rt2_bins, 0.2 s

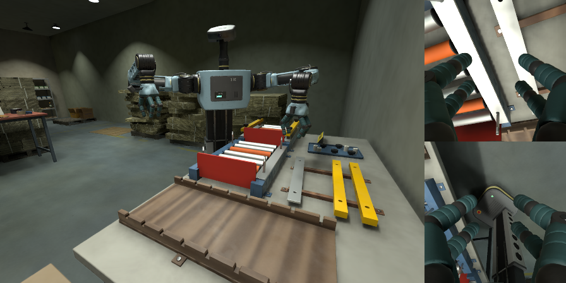R 332 -420 261, 0 0 -100, -78 -63 0, 39, tips 19 -28 131, 19 28 131, -19 28 131, -19 -28 131. L 509 197 167, -5 -2 -100, 88 48 -5, 50, tips 19 33 131, 19 -34 131, -19 -33 131, -19 33 131. Base. Camera 1243 -313 379, -94 18 -28, 20 98 -3

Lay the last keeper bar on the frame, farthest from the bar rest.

0 128 128 128 128 128 128 165 128 128 128 128 128 128 128 128 128 128 128 128 151 124 118 130 125 157 139 128 128 128 128 128 128 128 128 128 128 128 128 128 128 128
